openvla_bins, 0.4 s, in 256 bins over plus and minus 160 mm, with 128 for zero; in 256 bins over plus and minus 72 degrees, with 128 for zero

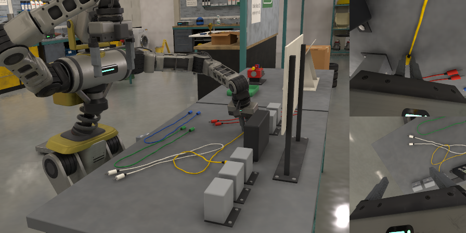R -157 -127 933, 5 96 29, 58 -26 77, 110. L 293 49 1452, 25 81 53, -80 -13 58, 12. Base. Camera 491, -4 -96 -29

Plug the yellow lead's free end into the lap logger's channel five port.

128 128 128 128 128 128 255 124 101 113 129 143 132 0 128 128 128
